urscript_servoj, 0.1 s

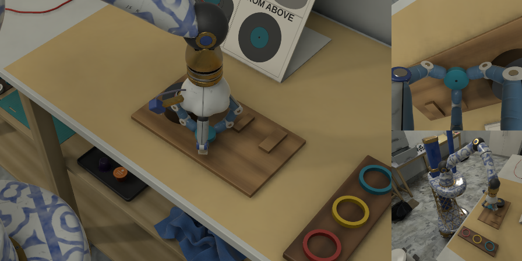R joints 119 -55 123 103 57 56 -81, 497 167 29, 0 0 -100, 49 87 0, 35, tips 0 -26 132, 22 12 132, -22 13 132. Torso joints 508. Base. Camera 193 -510 840, 26 63 -73, 91 -41 -2
servoj([2.0757, -0.9598, 2.1426, 1.7986, 0.9875, 0.9776, -1.4179])
rq_move(192)
set_thumb([0.000, -0.026, 0.132])
set_index([0.022, 0.012, 0.132])
set_middle([-0.022, 0.013, 0.132])
set_torso([0.508])
set_base([0.000, 0.000, 0.0000])

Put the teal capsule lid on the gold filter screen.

servoj([2.0190, -0.9466, 2.1087, 1.7410, 0.9459, 1.0411, -1.3190])
rq_move(218)
set_thumb([0.000, -0.024, 0.131])
set_index([0.019, 0.011, 0.131])
set_middle([-0.020, 0.011, 0.130])
